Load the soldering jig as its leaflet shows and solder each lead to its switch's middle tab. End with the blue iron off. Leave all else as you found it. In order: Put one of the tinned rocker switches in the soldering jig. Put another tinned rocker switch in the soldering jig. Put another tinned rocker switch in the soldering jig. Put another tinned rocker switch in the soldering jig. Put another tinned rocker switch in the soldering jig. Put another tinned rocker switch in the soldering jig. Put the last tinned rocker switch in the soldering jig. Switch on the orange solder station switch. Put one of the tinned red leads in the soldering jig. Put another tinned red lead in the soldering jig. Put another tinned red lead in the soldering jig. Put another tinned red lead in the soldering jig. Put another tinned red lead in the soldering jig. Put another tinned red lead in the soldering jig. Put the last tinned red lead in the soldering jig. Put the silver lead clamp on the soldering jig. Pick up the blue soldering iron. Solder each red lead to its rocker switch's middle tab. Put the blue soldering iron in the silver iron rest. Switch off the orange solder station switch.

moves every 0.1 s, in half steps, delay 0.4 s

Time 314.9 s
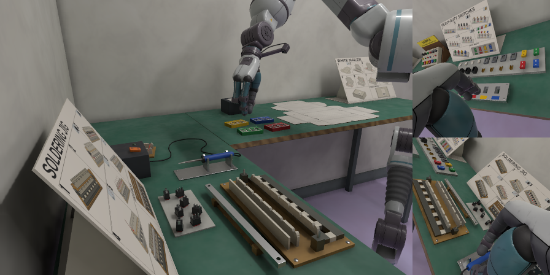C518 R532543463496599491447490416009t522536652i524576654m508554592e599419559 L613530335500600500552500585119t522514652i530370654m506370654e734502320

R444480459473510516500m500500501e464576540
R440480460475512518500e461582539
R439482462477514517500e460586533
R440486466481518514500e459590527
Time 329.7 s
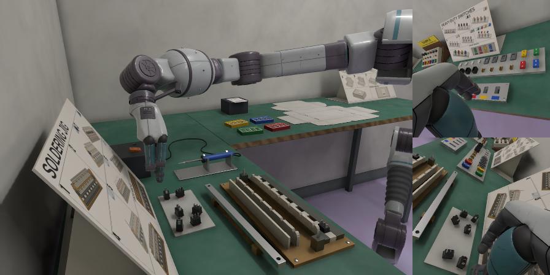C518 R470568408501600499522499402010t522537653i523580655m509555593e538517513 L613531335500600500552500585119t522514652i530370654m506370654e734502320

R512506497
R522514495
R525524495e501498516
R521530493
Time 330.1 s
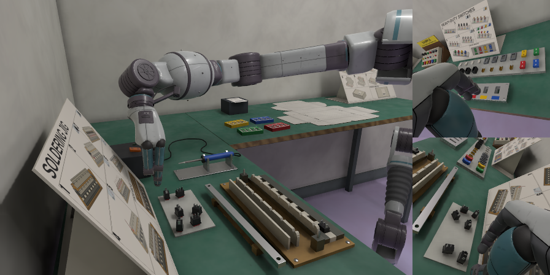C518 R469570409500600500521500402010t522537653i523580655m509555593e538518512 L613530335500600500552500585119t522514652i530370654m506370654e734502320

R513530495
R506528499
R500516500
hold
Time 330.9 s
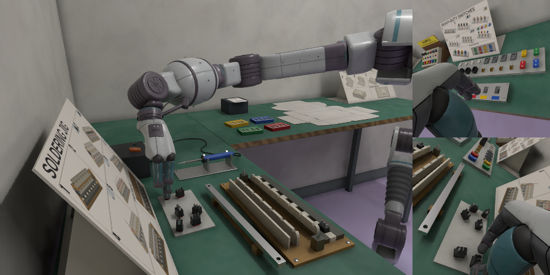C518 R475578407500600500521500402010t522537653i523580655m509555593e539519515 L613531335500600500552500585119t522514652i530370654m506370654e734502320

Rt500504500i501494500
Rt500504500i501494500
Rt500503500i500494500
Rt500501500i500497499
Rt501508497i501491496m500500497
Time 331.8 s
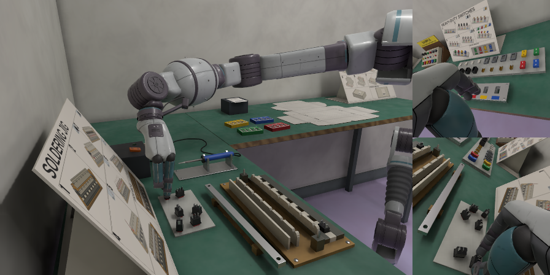C518 R475578407500600500521500402003t521540653i524573656m509555593e539519515 L613530335500600500552500585119t522514652i530370654m506370654e733502320

R515446495m500500496
R536446486m500500496
R564462476500498498500
R587482469498498498500m500500496e504486530
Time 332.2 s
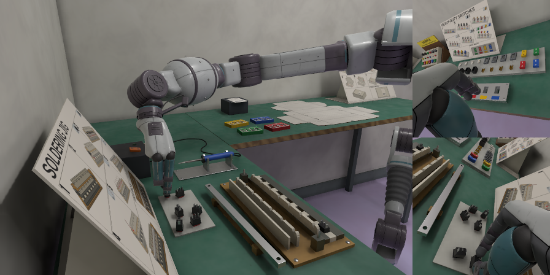C518 R475576407500600500521500402000t521542652i525571654m509554588e539519515 L613531335500600500552500585119t522514652i530370654m506370654e733502320

R595494467498498498500e503488526
R597498465m500501497e505494522
R597502465498498498500e503498516
R597502465e503498512
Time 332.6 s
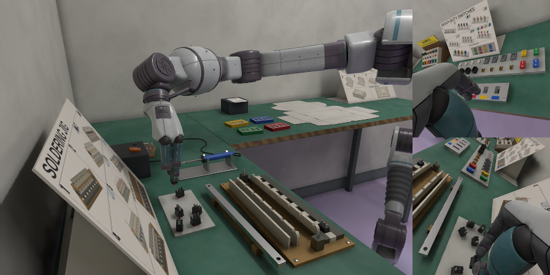C518 R485565403500600499522499402000t520542652i525571654m509554583e539515520 L613530335500600500552500585119t522514652i530370654m506370654e734502320

R595500465498496498500e501500504
R597500465e500502500
R597500465e499502496
R597500465498498498500t504516496m500501499
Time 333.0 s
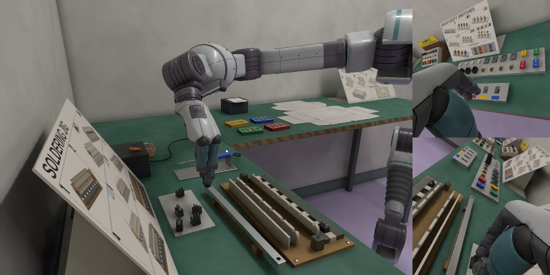C518 R505565396500600499523499403001t520542652i525571654m509555580e540514524 L613531335500600500552500585119t522514652i530370654m506370654e734502320

R595500465
R595502467497496497500
R595500467
R586506469
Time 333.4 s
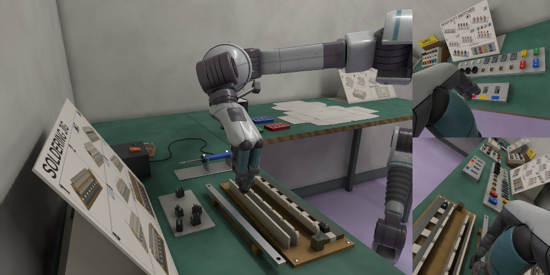C518 R523565389500600498524498403001t520542652i525571654m509555579e540514524 L613531335500600500552500585119t522514652i530370654m506370654e733502320

R570518475e497508476
R546528484500498498500e499508484
R521530491e499506496
R506528499
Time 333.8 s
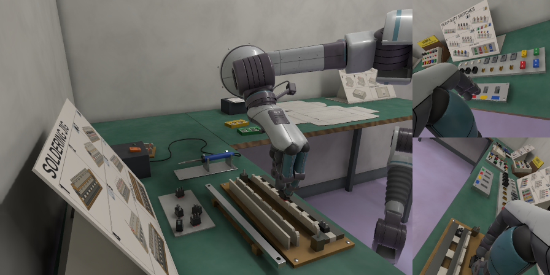C518 R544565381501600496526496404001t521542653i525571654m509556579e540516520 L613531335500600500552500585119t522514652i530370654m506370654e733502320

R500512500498500500500
hold
hold
hold
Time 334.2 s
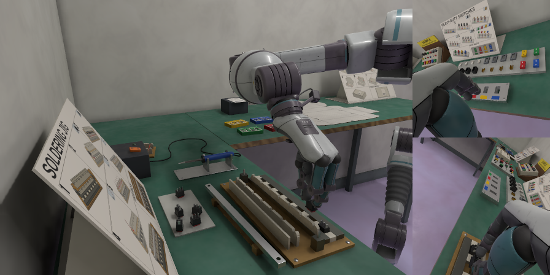C518 R554570377501600496527496404001t521542653i525571654m509556579e539518516 L613531335500600500552500585119t522514652i530370654m506370654e734502320

R497508505487498497500
R495514507474498493500
R494514509475500489500
R493510508485500485500
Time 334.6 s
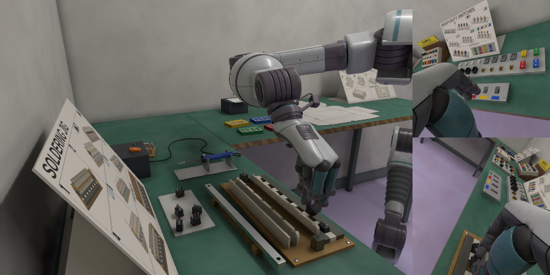C518 R555572377501600496527495404001t521542653i525571654m509556579e539518517 L613530335500600500552500585119t522514652i530370654m506370654e733502320

R492508502493498477500
R493508497500498469500
R491506496503498467500
R487504497500498469500
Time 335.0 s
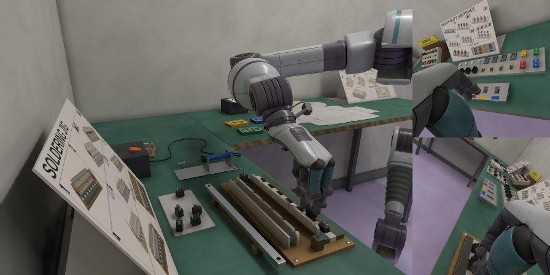C518 R554574378506598483527482406001t521542653i525571654m509556579e541519524 L613530335500600500552500585119t522514652i530370654m506370654e734502320

R488504501493500477500
R493504506488502490500
R500502508487502507500t504516494i502486495
R506500507490504521500
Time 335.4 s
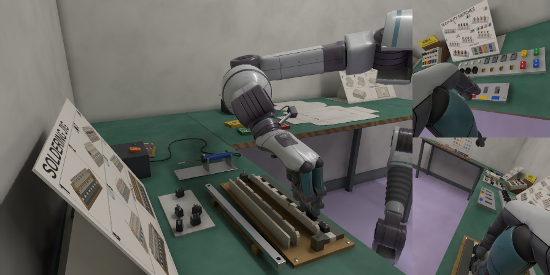C518 R553575378528594481523474406001t521542653i525571654m509556579e541522523 L613531335500600500552500585119t522514652i530370654m506370654e734502320

R509500504498504527500
R512500499504502528500
R509502496510500527500
R507504494513500522500
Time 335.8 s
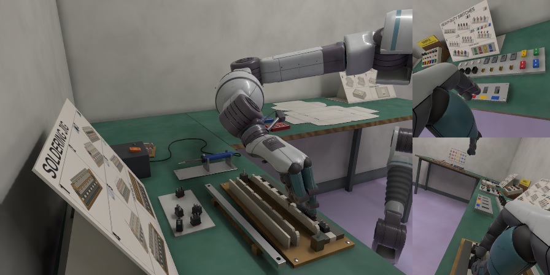C518 R552575378530591473522466409001t522542653i525572654m509556579e542522527 L613531335500600500552500585119t522514652i530370654m506370654e734502320

R505504495512500516500
R505502497509500512500e495492487
hold
R500500500
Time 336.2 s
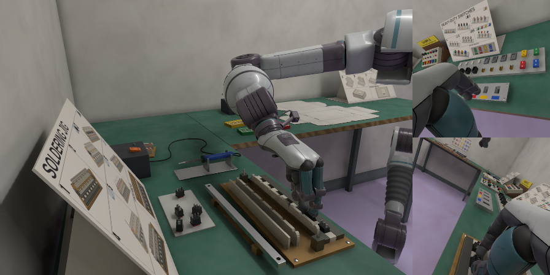C518 R553576379513596475526473407001t523543652i525572655m509556579e542520527 L613530335500600500552500585119t522514652i530370654m506370654e733502320

hold
hold
R500500500t501511497i501488497
Rt500504499i500496499
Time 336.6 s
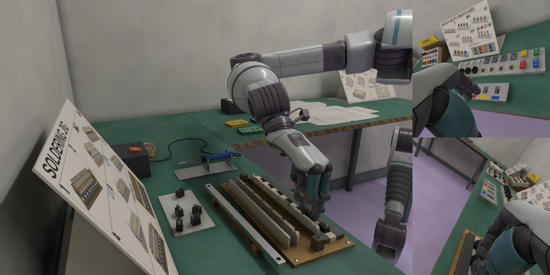C518 R554577378504598482528481406001t523543652i525572655m509556579e541519524 L613531335500600500552500585119t522514652i530370654m506370654e733502320

Rt500499500i501500500
Ri501500499
Rt500499500i500501500
Rt501499500
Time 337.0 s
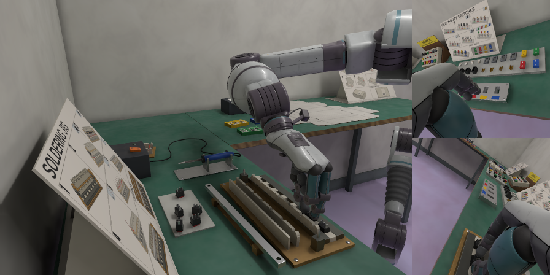C518 R554577378504598482528481406001t523543652i524572655m509556579e541519524 L613531335500600500552500585119t522514652i530370654m506370654e733502320

Rt500497500i499503500
Rt501497500i500503499
hold
Ri500501500
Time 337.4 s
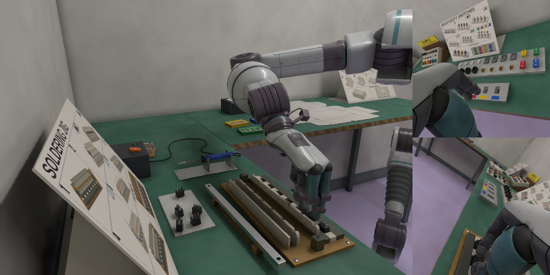C518 R554577378504598482528481406004t522541653i525574655m509556578e541519524 L613531335500600500552500585119t522514652i530370654m506370654e733502320

R500498500t500498500
R498484500
R492470502t500499500i500501500m500499504
R466462503503498503500t499500500i499502500m500500507
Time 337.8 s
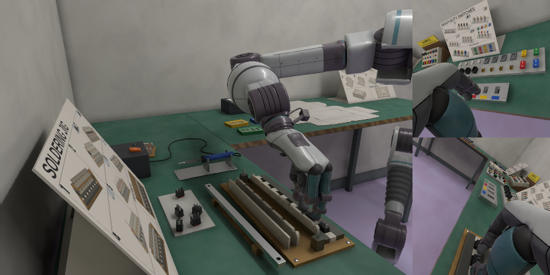C518 R554577378504598482528481406008t523538652i524577654m509556578e541519524 L613531335500600500552500585119t522514652i530370654m506370654e733502320

R436462507503496505500t499500501m500499505
R414474510504494507500i499502500m500499508
R402486513504494509500m500500505
R401494513504494509500m500502504
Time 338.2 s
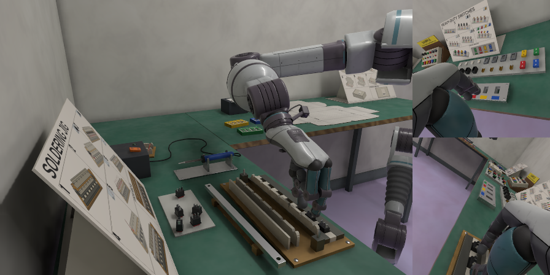C518 R552573378504598482528481406009t523537652i524578655m509555581e541518524 L613531335500600500552500585119t522514652i530370654m506370654e733502320

R401494513504494509500m500500503e497498486
R401496513506494509500m500499504e496496482
R399496513506496509500e495498477
R401498513504496509500e494502473
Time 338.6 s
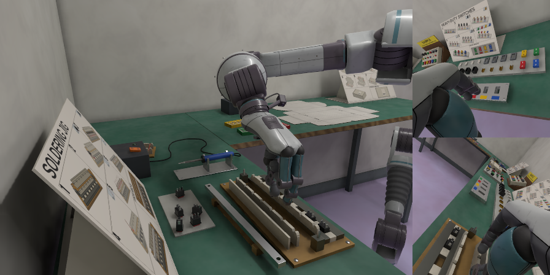C518 R536568381500599484533485407010t522536653i523580655m509554588e540517524 L613530335500600500552500585119t522514652i530370654m506370654e733502320

R401496513504494509500e496502472
R401496515504494511500
R402496513504494511500
R406500512506496509500
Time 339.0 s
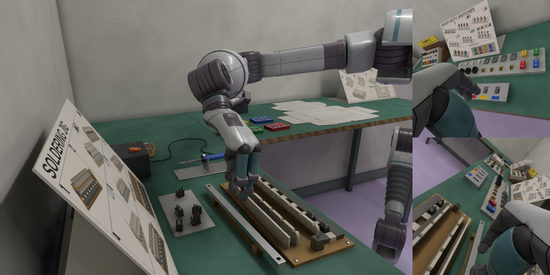C518 R512567384494599487538490408010t522536653i523580655m509554593e539517518 L613531335500600500552500585119t522514652i530370654m506370654e734502320

R418504509506496509500
R446514505
R474520503
R492514502501500504500
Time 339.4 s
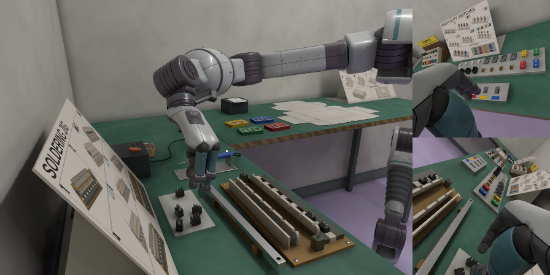C518 R493566387489599489542495409010t522536653i523580655m509554593e538518513 L613531335500600500552500585119t522514652i530370654m506370654e734501320

hold
hold
hold
R510510498
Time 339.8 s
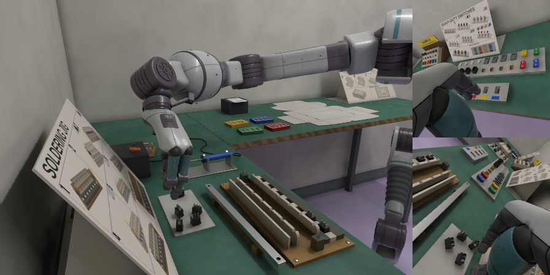C518 R481569389486599491544498410010t522536653i523580655m509554593e538520506 L613531335500600500552500585119t522514652i530370654m506370654e734501320

R520520496
R522530495e500500510
R518534498
R510532498
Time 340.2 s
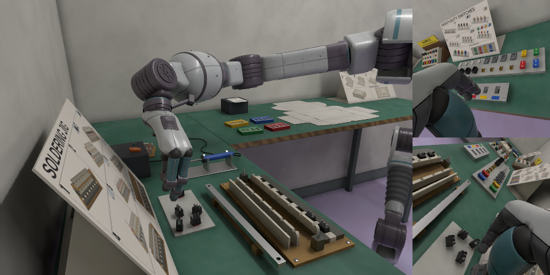C518 R480569389485598491544499410010t522536653i523580655m509554593e538520506 L613530335500600500552500585119t522514652i530370654m506370654e734501320

R502526500
R500516500
hold
hold
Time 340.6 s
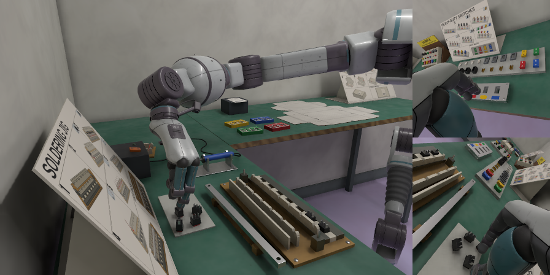C518 R485575388485598492544499410010t522536653i523580655m509554593e538521508 L613531335500600500552500585119t522514652i530370654m506370654e734502320

hold
Rt499502500i500499500
Rt499506500i500496500
hold
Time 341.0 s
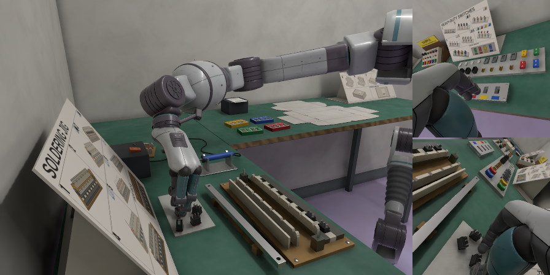C518 R485578388485598491544499410010t522536653i523580655m509554593e538522508 L613530335500600500552500585119t522514652i530370654m506370654e734502320

Rt500505500i500496500
Rt500505500i500496500
Rt500501500i500499500
Rt501506498i501495498m500500499
Rm500500497
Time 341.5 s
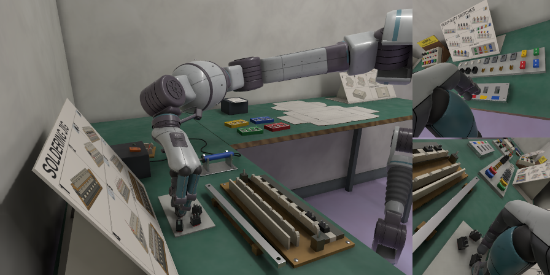C518 R485578388485598491544499410004t521541653i524577655m509554593e538522508 L613531335500600500552500585119t522514652i530370654m506370654e734502320

R500498500t501507498i501493498m500500496
R500484500t501507498i501493499m500500496
R502466500t501508498i501492498m500500496
R512448499t501509498i501491498m500500496
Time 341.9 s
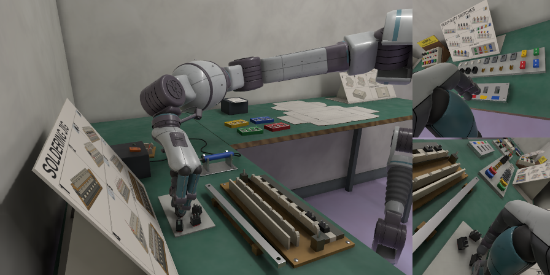C518 R485578388485598491544499410001t521543653i524575655m509554592e538522508 L613531335500600500552500585119t522514652i530370654m506370654e734502320

R531442500500502500500t501510497i501490497
R561454499498506498500
R590474499498508498500t501512496i502489496m500500498
R604490500498508498500e508484556
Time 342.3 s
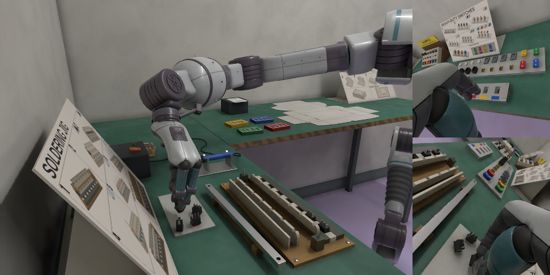C518 R485573388485598491544499410000t521544653i524575655m509555587e538521508 L613531335500600500552500585119t522514652i530370654m506370654e734502320

R606498500498506498500t502514496i502487496m500500497e506480546
R606500498498508498500
R608502497497508497500t502515495i502485495m500501498
R608500497497508497500
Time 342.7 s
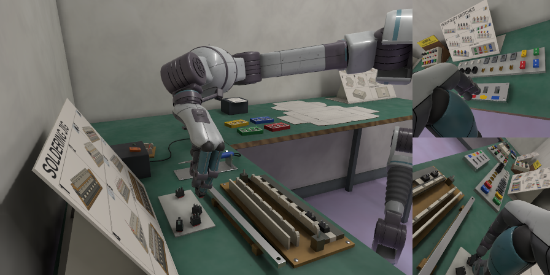C518 R500565388484598491540498408000t521544653i524574655m509555584e539517516 L613531335500600500552500585119t522514652i530370654m506370654e734502320

R606500500497508497500t503517494i503483494m500501498
R606500500498508498500
R604502498498506498500
R587512498498506498500
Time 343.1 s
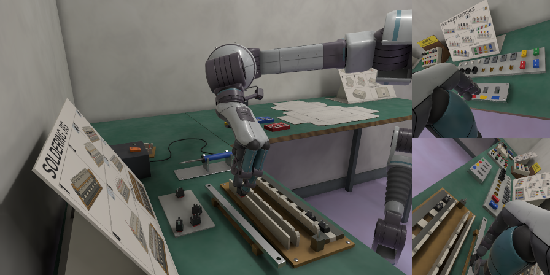C518 R523565387484598491534497406000t521545653i524574655m509555582e540514525 L613530335500600500552500585119t522514652i530370654m506370654e733502320

R566524500m500500498
R537532500500502498500
R514532499
R502522500e500498500
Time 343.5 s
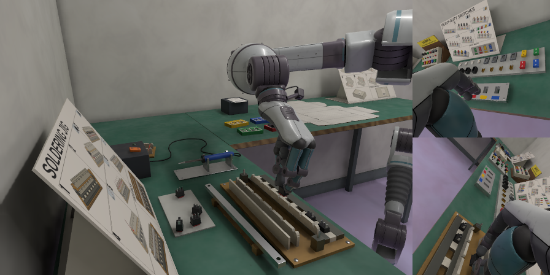C518 R545565387484598490529495404000t521545653i524574655m509556580e541513529 L613530335500600500552500585119t522514652i530370654m506370654e733502320

hold
hold
hold
R497506505491502494500
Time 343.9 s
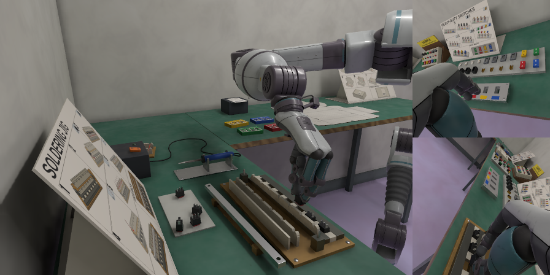C518 R552572387484598490527495404000t521545653i524574655m509556578e542515529 L613531335500600500552500585119t522514652i530370654m506370654e733502320

R493514508483504489500
R494516509483502485500
R495510507486500483500
R493508504495500477500
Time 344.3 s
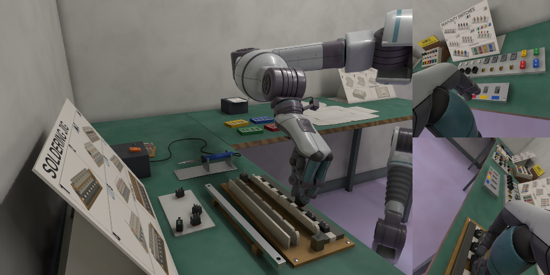C518 R552572386485598489527494404000t521545653i524574655m509556578e542514529 L613531335500600500552500585119t522514652i530370654m506370654e734502320

R491504498500498469500
R489504496501498467500
R487504497500498469500
R490502500493500477500
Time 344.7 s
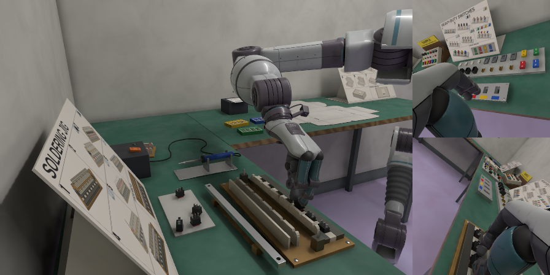C518 R551575388496598479524480405000t521545653i524574655m509556578e544513535 L613530335500600500552500585119t522514652i530370654m506370654e734502320

R493504506488502490500
R498502509487504507500
R506502507490504521500
R511500504498502527500
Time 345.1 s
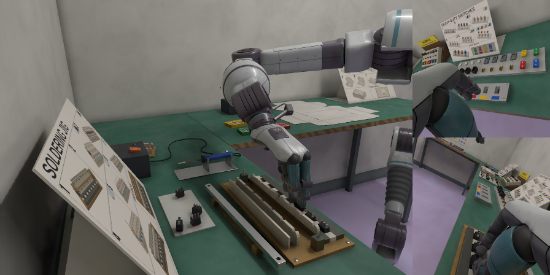C518 R550575387520595477520473406000t521545653i524574655m509556578e543515534 L613531335500600500552500585119t522514652i530370654m506370654e734502320

R512502499506500529500
R511504496510500527500
R507504494513502522500
R505502495512502516500
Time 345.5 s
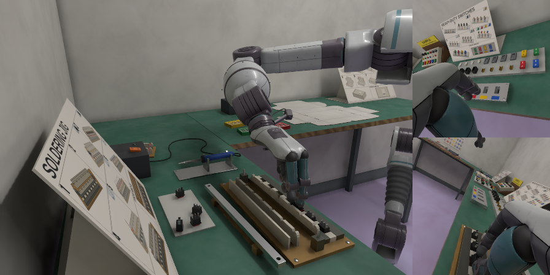C518 R550576388511595471520469407000t521545653i524574655m509556578e545514538 L613530335500600500552500585119t522514652i530370654m506370654e734502320

R503502497506500511500
R504502499503500505500
hold
hold
